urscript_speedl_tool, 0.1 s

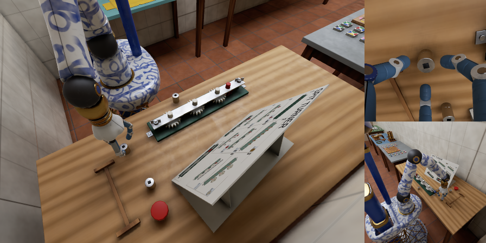R -237 520 275, 0 100 0, 99 0 -17, 49, tips 0 -33 147, 28 16 147, -28 17 147. Base. Camera 1423, -4 82 57, 100 5 0

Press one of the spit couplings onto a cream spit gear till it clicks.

speedl(in_tool([0.000, 0.000, 0.000, 0.00, 0.00, 0.00]), a=5)
rq_move(167)
set_thumb([0.000, 0.000, 0.000])
set_index([0.000, 0.000, 0.000])
set_middle([0.000, 0.000, 0.000])
set_base([0.000, 0.000, 0.00])
